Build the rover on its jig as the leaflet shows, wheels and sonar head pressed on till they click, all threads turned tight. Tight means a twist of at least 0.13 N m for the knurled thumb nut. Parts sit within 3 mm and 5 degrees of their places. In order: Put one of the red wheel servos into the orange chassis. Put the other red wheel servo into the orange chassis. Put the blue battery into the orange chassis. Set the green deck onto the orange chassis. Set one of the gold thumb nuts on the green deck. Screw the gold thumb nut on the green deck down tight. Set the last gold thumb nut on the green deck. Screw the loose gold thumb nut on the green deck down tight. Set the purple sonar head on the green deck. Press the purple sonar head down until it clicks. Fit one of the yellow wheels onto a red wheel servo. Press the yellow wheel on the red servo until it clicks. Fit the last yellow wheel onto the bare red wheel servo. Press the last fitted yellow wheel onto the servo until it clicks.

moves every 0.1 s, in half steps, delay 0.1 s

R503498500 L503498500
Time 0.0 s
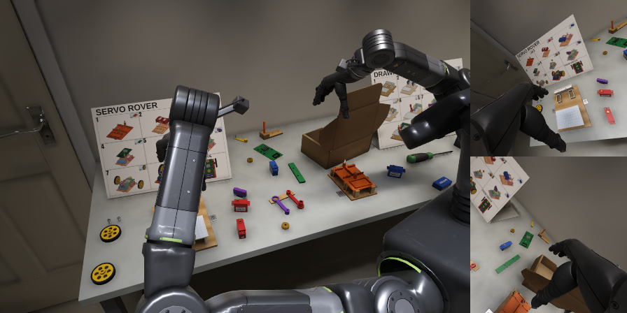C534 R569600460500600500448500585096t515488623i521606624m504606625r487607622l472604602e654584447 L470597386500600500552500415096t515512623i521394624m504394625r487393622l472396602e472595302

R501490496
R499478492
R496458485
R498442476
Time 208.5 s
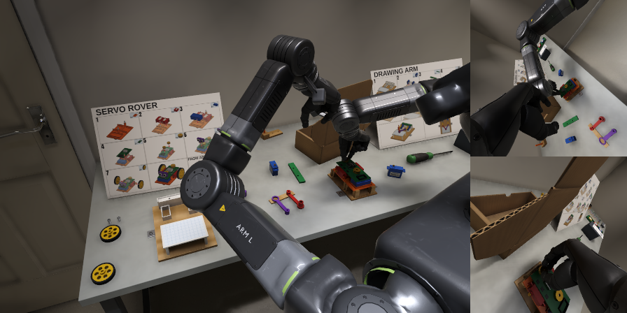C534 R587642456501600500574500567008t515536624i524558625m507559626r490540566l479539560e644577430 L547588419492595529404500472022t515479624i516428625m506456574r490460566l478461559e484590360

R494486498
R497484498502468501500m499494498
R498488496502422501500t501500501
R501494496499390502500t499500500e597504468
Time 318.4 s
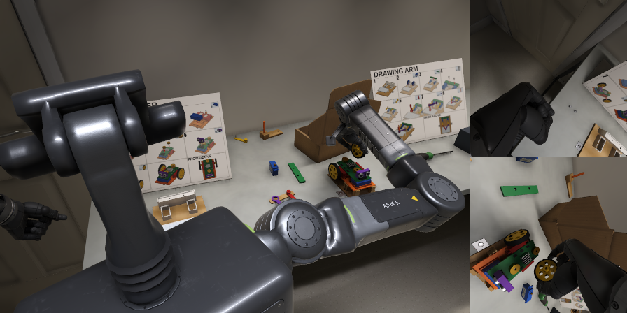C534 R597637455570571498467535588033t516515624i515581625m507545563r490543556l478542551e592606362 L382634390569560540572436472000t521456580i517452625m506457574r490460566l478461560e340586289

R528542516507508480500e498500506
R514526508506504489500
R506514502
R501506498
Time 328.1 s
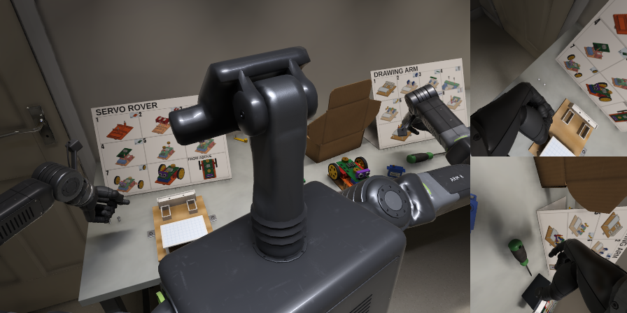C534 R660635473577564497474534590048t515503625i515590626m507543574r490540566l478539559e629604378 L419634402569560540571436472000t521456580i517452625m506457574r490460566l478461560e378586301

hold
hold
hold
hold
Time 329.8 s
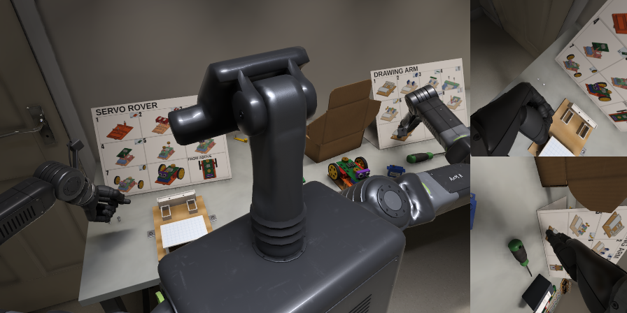C534 R661636473577564497474535590024t560599578i524635606m504641613r483635607l458615592e629604378 L420634402569560539572436472000t521456580i517452625m506457574r490460566l478461560e378586301

Rt474460506i495427514m502413466r506409472l517428490
Rt468461496i500447500m503449451r506434449l516438465
Rt478473492i501473495m502485471r503475459l516470461
Rt489486495i501489497l506495478
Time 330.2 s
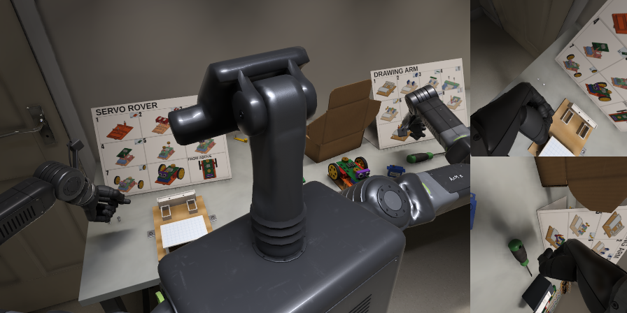C534 R661636473577564497474535590000t530555586i517554626m506544582r490540576l476541575e629604378 L420634402569560539572436472000t521456580i517452625m506457574r490460566l478461560e378586301

Rt495496496m500500495r500500494l501499492
R498498496500502500500t498498499i500501501l501500495
R494498488498508503500t498498499i499502501l500500497
R488498476495518506500i500499500
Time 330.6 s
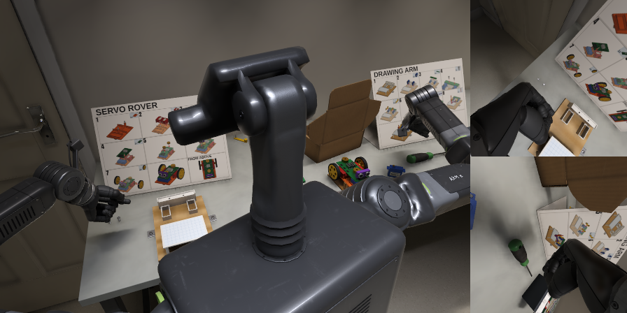C534 R661636473576564496475535590000t523546581i517550625m506544575r490540566l478539560e629604378 L420634402569560539572436472000t521456580i517452625m506457574r490460566l478461560e378586301

R480500457492532511500t499499499
R475502441489546514500
R469504431487558518500t499499500
R465504433484564521500
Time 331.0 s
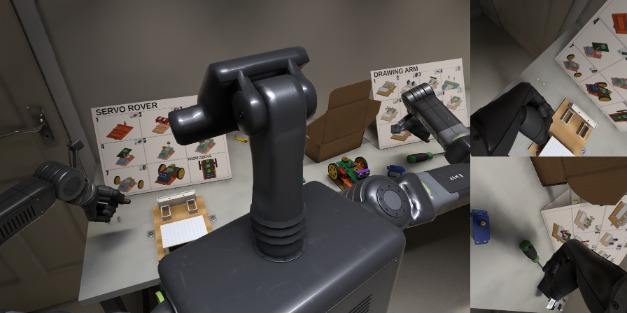C534 R657637463567570474495539592000t522545580i518548624m506544574r490540566l478539560e629603378 L420634402569560539572436472000t521456580i517452625m506457574r490460566l478461560e378586301

R459502444485566524500
R456500459486566525500
R453498472491566526500
R452496481494566525500
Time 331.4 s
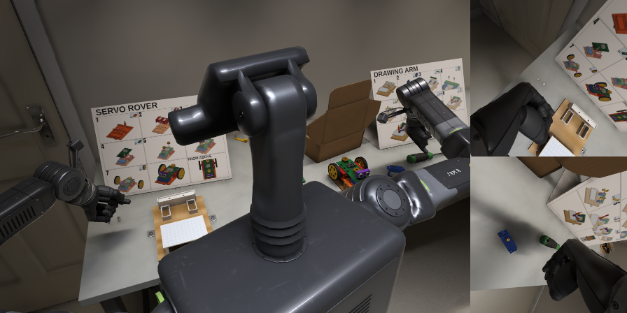C534 R648638451535574443528549582000t521544580i518547624m506544574r490540566l478539560e627600383 L420634402569560540572436472000t521456580i517452625m506457574r490460566l478461560e378586301

R450498483495564526500
R450498483497564528500e490494517
R450498483499566527500e495504504
R451500485504564525500e501512496
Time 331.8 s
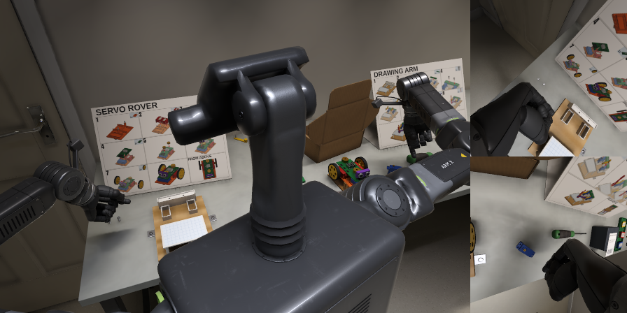C534 R636638447492575434551559562000t521544581i518547624m506544574r490540566l478539560e625598387 L420634402569560539572436472000t521456580i517452625m506457574r490460566l478461560e378586301

R448504493506564525500
R441510505508564526500
R436516522511566526500
R435522533512564524500
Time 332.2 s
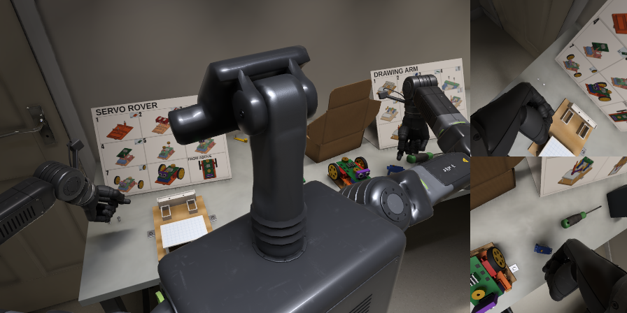C534 R623640448452572451563568538000t521544581i518547624m506544574r490540566l478539560e626601384 L420634402569560540572436472000t521456580i517452625m506457574r490460566l478461560e378585301

R441524535510556520500
R449524531508546516500
R466522522507530510500
R480520510505518506500
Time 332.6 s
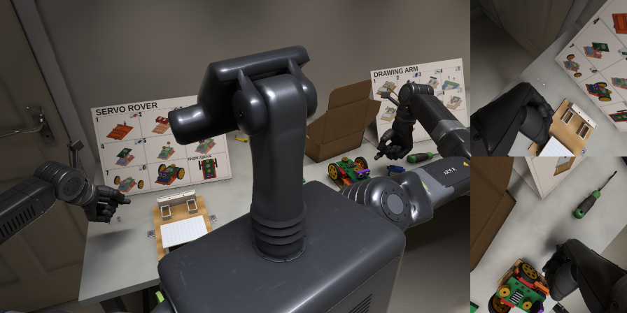C534 R611645456429567477564574519000t521544581i518547624m506544574r490540566l478539560e627603383 L420634402569560539572436472000t521456580i517452625m506457574r490460566l478461560e378585301

R493514502
R497508500
hold
hold
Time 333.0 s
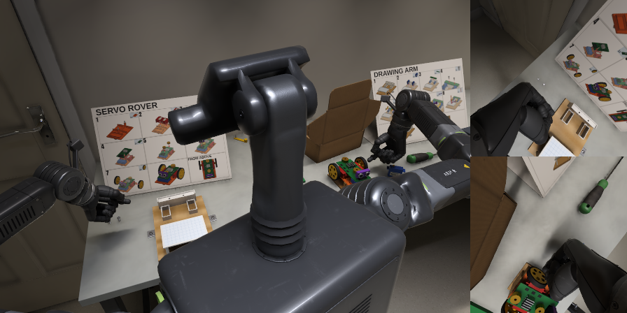C534 R610648457427566482563575517000t521544581i518547624m506544574r490540566l478539560e627604382 L420634402569560539572436472000t521456580i517452625m506457574r490460566l478461560e378585301

hold
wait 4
R492502497
R485504494
R477508490
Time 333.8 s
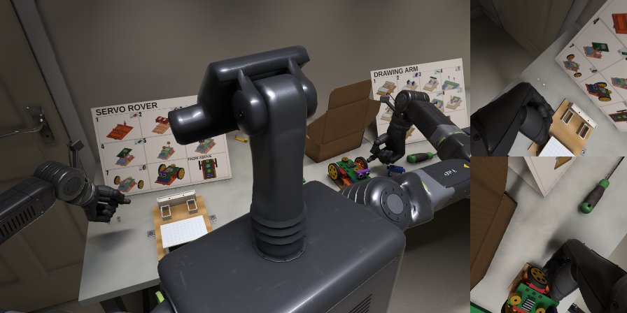C534 R608649457427566482564575517000t521544581i518547624m506544574r490540566l478539560e627604382 L420634402569560539572436472000t521456580i517452625m506457574r490460566l478461560e378585301

R473508489
R474508491
R477506490
R480504493
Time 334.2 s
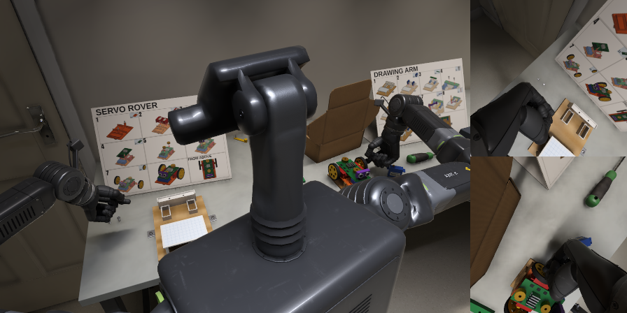C534 R604651455427566482564575517000t521544581i518547624m506544574r490540566l478539560e628605380 L420634402569560539572436472000t521456580i517452625m506457574r490460566l478461560e378585301

R476504492
R472504491i499501500
R470504490
R470504490
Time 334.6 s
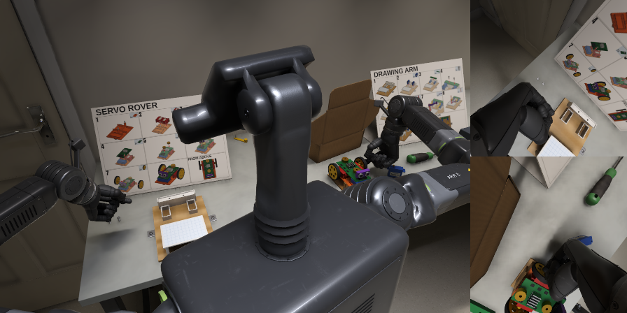C534 R604651455427566483564575517000t521544580i517547624m506544574r490540566l478539560e628605379 L421633402569561539572436472000t521456580i517452625m506457574r490460566l478461560e378586301

R468506489i499502501
Ri499503501
Ri499501500
hold
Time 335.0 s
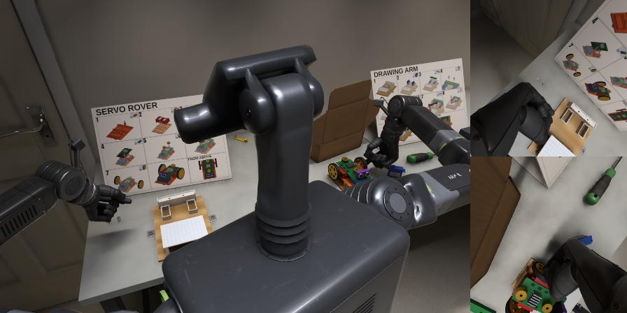C534 R604651455427567484564574517000t521544581i517550625m506544574r490540566l478539560e628605379 L421633402569560539572436472000t521456580i517452625m506457574r490460566l478461560e378586301

Ri500499500
hold
hold
R466510489
Ri500498499
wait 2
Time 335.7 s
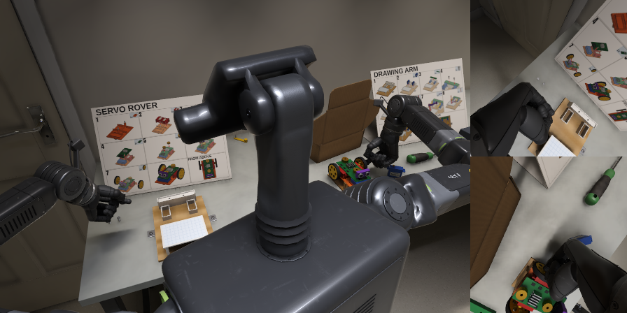C534 R604651455428567484565574517000t521544581i517551625m506544574r490540566l478539560e628605379 L421633402569561540572436472000t521456580i517452625m506457574r490460566l478461560e378586301

R470510490i501494498
R476508492
R486504495
R498500499i501493498
R513494502i501493498
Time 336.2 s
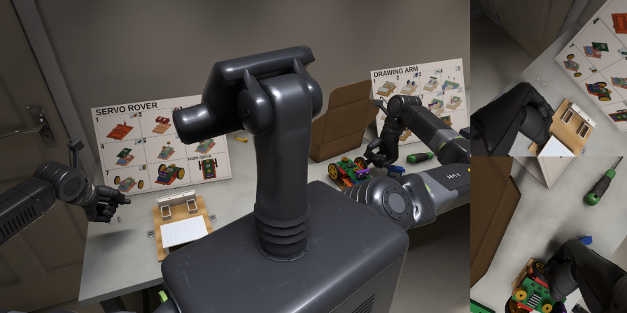C534 R604651455428567483564575517000t521544581i517550625m506544574r490540566l478539560e628605380 L420634402569560540572436472000t521456580i517452625m506457574r490460566l478461560e378586301

R527488508i501495498
R531486509
R530488507i500501500
Ri499505502
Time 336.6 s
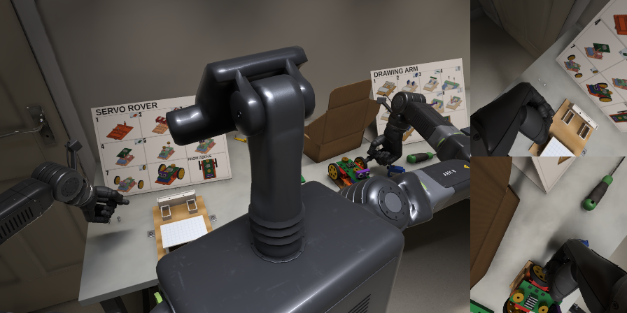C534 R608649457427566482564575518000t521543581i518544623m506544574r490540566l478539560e627603382 L419634402569560540572436472000t521456580i517452625m506457574r490460566l478461560e378585301

R504494501
Ri500502501
Ri500501500
hold
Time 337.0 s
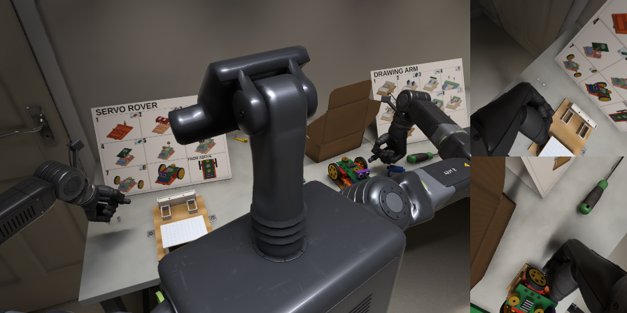C534 R610648457427566482564575517000t521544581i517548624m506544574r490540566l478539560e627603382 L420634402569560540572436472000t521456580i517452625m506457574r490460566l478461560e378585301

hold
Ri500499500
Ri500500501
hold
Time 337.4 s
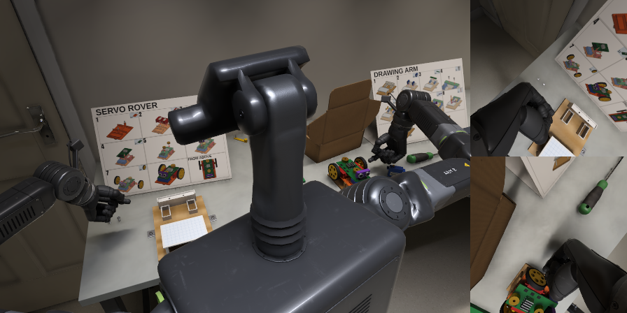C534 R610648457427566482564575517000t521544581i517548624m506544574r490540566l478539560e627603382 L420634402569560540572436472000t521456580i517452625m506457574r490460566l478461560e378585301

hold
R501490498
R502480497
R506464495
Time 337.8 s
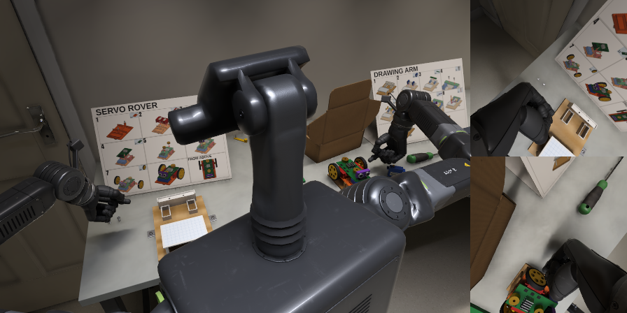C534 R611647457427566482564575517000t521544581i518547624m506544574r490540566l478539560e627603382 L420634402569560539572436472000t521456580i517452625m506457574r490460566l478461560e378585301

R510452493
R520438487
R527428478
R537422465
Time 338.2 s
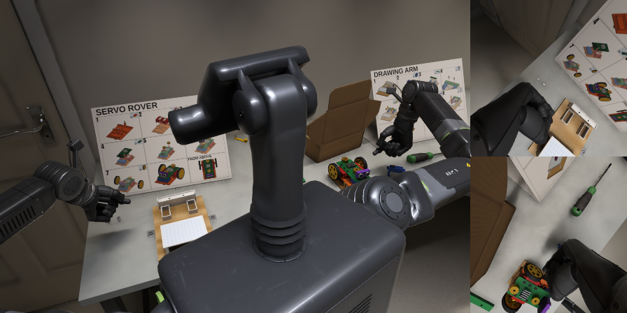C534 R614637455427566482564575518000t521544581i518547624m506544574r490540566l478539560e627602382 L420634402569560539572436472000t521456580i517452625m506457574r490460566l478461560e378585301

R541424456e509490484
R538436456e515474476
R533448463e515458474 Le498500499
R526456469e511456476
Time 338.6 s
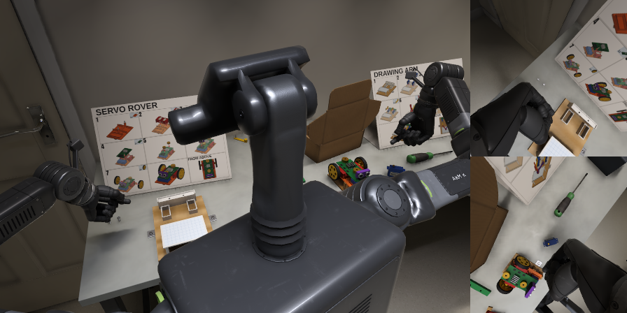C534 R622623447427566482564575517000t521544581i518547624m506544574r490540566l478539560e630597377 L420634402569560539572436472000t521456580i517452625m506457574r490460566l478461560e378586301

R518462479e506466482
R511472486e504474488
R505488494
hold
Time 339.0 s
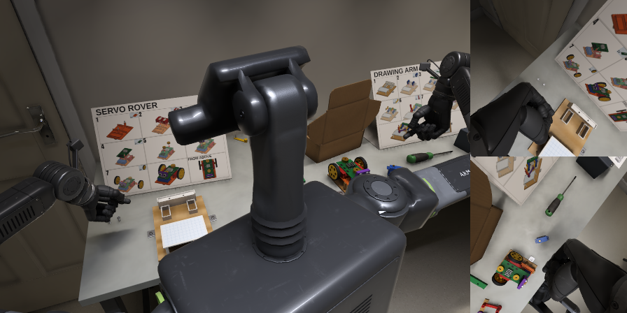C534 R626617443427566482564575517000t521544581i518547624m506544574r490540566l478539560e631592375 L420634402569560539572436472000t521456580i517452625m506457574r490460566l478461560e378585301

R498498499
hold
hold
hold
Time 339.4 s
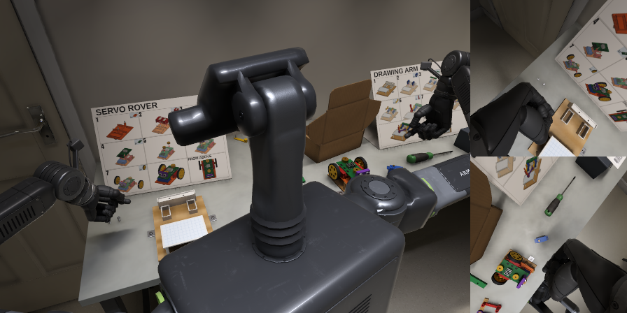C534 R626617443427566482564575518000t521544581i518547624m506544574r490540566l478539560e631592375 L420634402569560539572436472000t521456580i517452625m506457574r490460566l478461560e378585301

hold
hold
hold
hold
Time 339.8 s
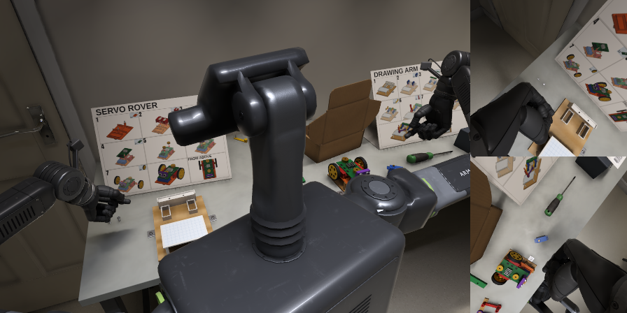C534 R626617443427566482564575517000t521544581i518547624m506544574r490540566l478539560e631592375 L420634402569560540572436472000t521456580i517452625m506457574r490460566l478461560e378585301

hold
